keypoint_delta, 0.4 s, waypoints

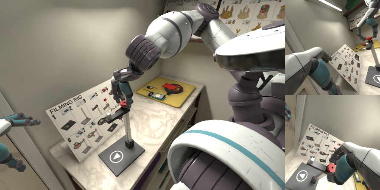R -88 337 497, 2 100 1, -66 1 75, 41, tips 22 27 153, 34 89 154, 8 89 155. L -387 364 305, 13 87 47, 10 46 -88, 119, tips 21 14 152, 30 -130 154, 6 -130 154. Base. Camera 1524, -1 53 85, 100 3 0

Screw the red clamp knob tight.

R503499502512500539479500455t500500500i500500500m501499500 L500500500500500500500500500t500500500i500500500m500500500
